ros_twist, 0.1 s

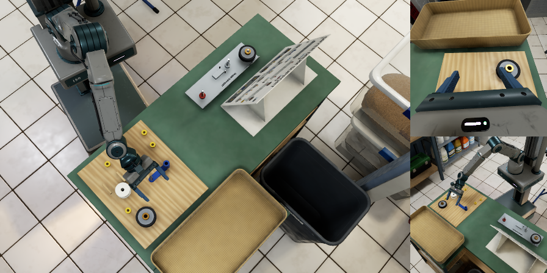R 759 -18 99, 70 21 -68, 29 -96 0, 94. Base. Camera 1082 -72 1486, -27 21 -94, 53 84 4

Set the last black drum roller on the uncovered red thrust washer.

twist: {linear: {x: 0.117, y: -0.192, z: -0.039}, angular: {x: 0.02, y: -0.04, z: -0.25}}
gripper: {position: 0.094}
cmd_vel: {linear: {x: 0.000, y: 0.000}, angular: {z: 0.00}}
